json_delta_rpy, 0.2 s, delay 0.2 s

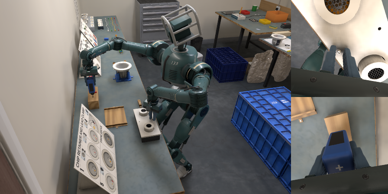R 581 -261 182, 0 0 -100, 93 -36 1, 42. L 347 156 69, -1 0 -100, 44 -90 0, 16. Base. Camera 950 1037 971, -44 -70 -57, -85 53 0

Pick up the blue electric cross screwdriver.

{"right": {"position": {"x": -0.1, "y": 0.7, "z": 24.0}, "grip": 0.29}, "left": {"position": {"x": -0.7, "y": -4.4, "z": 32.0}, "rotation": {"roll": 0.0, "pitch": 0.0, "yaw": -2.0}}}
